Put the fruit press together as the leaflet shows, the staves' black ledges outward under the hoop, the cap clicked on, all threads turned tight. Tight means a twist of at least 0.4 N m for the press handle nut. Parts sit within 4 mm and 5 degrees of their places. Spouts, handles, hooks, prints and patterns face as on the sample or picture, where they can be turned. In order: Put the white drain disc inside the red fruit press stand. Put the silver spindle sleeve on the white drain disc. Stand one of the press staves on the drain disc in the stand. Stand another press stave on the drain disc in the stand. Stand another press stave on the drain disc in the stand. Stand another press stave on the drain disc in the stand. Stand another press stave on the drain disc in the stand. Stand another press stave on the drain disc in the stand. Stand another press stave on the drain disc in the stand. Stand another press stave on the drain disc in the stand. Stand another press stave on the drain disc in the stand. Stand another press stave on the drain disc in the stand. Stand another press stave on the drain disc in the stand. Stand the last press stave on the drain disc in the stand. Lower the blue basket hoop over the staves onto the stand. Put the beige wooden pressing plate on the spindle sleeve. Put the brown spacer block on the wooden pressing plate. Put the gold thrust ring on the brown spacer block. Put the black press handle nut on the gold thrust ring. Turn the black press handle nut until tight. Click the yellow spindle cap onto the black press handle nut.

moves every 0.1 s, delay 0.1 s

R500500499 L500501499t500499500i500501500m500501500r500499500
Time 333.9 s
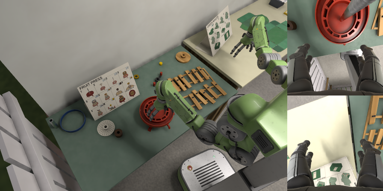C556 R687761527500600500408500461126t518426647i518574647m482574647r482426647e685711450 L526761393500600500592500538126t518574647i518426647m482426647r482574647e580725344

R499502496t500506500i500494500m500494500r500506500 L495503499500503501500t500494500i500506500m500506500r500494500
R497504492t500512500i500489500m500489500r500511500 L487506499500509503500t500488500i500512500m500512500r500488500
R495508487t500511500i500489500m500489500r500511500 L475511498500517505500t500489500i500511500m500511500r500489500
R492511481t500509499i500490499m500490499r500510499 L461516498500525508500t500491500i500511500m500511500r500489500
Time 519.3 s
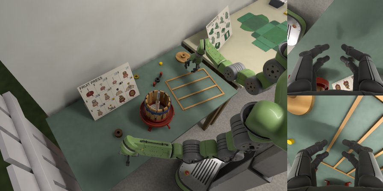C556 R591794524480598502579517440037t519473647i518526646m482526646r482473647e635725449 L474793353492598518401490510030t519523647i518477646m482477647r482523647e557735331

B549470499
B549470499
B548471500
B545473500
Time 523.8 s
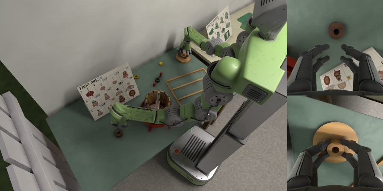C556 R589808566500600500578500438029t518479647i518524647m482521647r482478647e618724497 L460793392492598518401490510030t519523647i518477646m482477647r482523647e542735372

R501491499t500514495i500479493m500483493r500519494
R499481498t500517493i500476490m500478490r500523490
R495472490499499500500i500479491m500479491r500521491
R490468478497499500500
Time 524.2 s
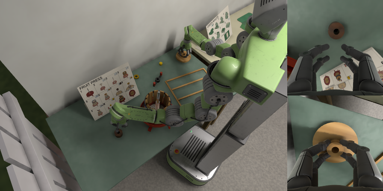C556 R588801564500600500578500438020t520483646i518519646m482518645r482483645e619724494 L460793392492598518401490510030t519523647i518477646m482477647r482523647e542735372

R483470463495499500500r500519492
R476475451494499499500m500481492
R473478446494498499500
R473478446493498500500
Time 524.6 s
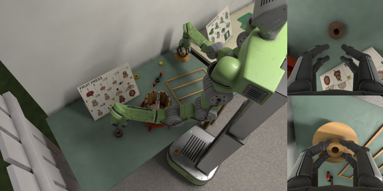C556 R579789545500600493580496440020t520483646i518519646m482518645r482483645e618724483 L460793392492598518401490510030t519523647i518477646m482477647r482523647e542735372

R473478445493499500500
R473479446493499500500
R473479446492498500500
R473478446492498500500
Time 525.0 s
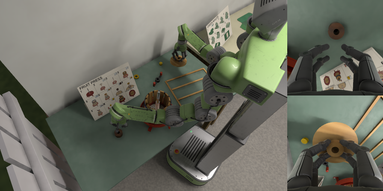C556 R567779522500599484581490442020t520483646i518519646m482518645r482483645e617723473 L460793392492598518401490510030t519523647i518477646m482477647r482523647e542735373

R472477446493498500500
R472476447494498500500e492485486 Le499500500
R471475448495498501500e491485487
R470474449495497502500
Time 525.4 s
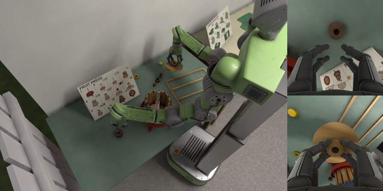C556 R554768499500597477583486445020t520483646i518519646m482518645r482483645e614718466 L460793392492598518401491510030t519523647i518477646m482477647r482523647e542735373

R468473450496497502500
R468472452497497502500e484484491 Le499500500
R467471453497497503500e483480491 Le499501500
R466470454498496503500
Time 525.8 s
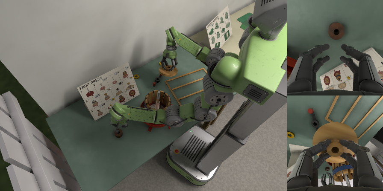C556 R541758481499596473585487449020t520483646i518519646m482518645r482483645e608713462 L460793392492598518401490510030t519523647i518477646m482477647r482523647e542735373

R466470454499496503500
R467469454499497504500
R468469454499498504500e476481489 Le499500500
R470469453500499503500e476478486 Le499501500
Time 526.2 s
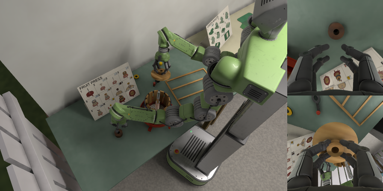C556 R526744461496596472588490454020t520483646i518519646m482518645r482483645e598706457 L460793392492598518401490510030t519523647i518477646m482477647r482523647e542735373

R475469449502502501500
R483472446505507499500
R497476444509515497500
R510482445512521495500
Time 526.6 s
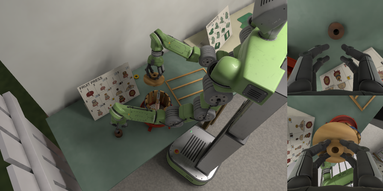C556 R515732439495598478585492447020t520483646i518519646m482518645r482483645e591699447 L460793392492598518401490510030t519523647i518477646m482477647r482523647e542736373

R518488453512523495500t498515494i501480492m501481492r501519493
R519494463511521496500i501480492m501481492r501519493
R515501476508514497500i501480492m501481492r501519493
R509506487504508498500i501480492m501481492r501519492
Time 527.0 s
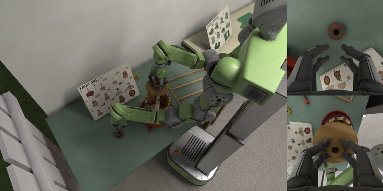C556 R522727420498600497563499423020t519483646i518519646m482518645r482483646e593695436 L460793392492598519401490510030t519523647i518477646m482477647r482523647e542736373

R504506496i501480492m501481492r501519492
R501503499500501499500i501480492m501481492r501519492
Ri501480492m501481492r501519492e500491500 Le498494501
R502500500i501480492m501481492r501519492
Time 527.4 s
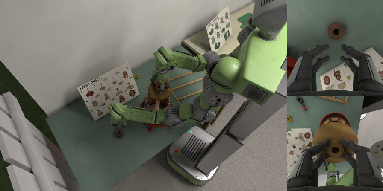C556 R523729418500600500559500419020t519483646i518519646m482518645r482483646e593695435 L460793392492598518401491510030t519523647i518477646m482477647r482523647e542735373

Ri501480492m501481492r501519492
Ri501480492m501481492r501518492
R502504501501500501500i502480492m501481492r502518492
R502508501i502480492m502481492r502518493
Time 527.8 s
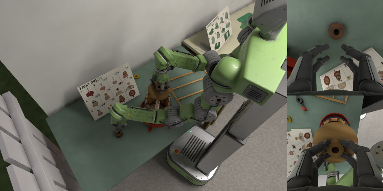C556 R523729418500600500559500419020t519483646i518519646m482518645r482483646e594696435 L460793392492598519401490510030t519523647i518477646m482477647r482523647e542735373

R502510501i502480492m502481492r502518493
R501510500i502480492m502481492r502518493
R501514500i502480492m502481492r502518493
R502519500i502480492m502481492r502518493e501505500 Le499500500
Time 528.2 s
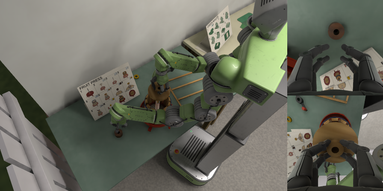C556 R523734418500600501559501420020t519483646i518519646m482518645r482483646e594700435 L460793392492598519401490510030t519523647i518477646m482477647r482523647e542735373

R502525500i502480492m502481492r502518493e503506501
R501530500i502480492m502481492r502518493e505508501
R502534500i502480492m502481492r502518493
R502534500i502480492m502481492r502518493
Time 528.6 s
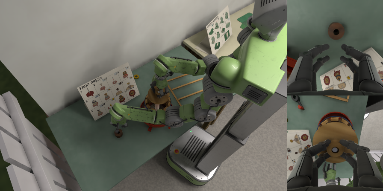C556 R523745418500600501559501419020t519483646i518519646m482518645r482483646e596705435 L460793392492598519401490510030t519523647i518477646m482477647r482523647e542736373

R502532500i502480492m502481492r502518493
R501528500i502480492m502481492r502518492
R501522500i502480492m502481492r502518492
R502515500i502480492m502481492r502518493
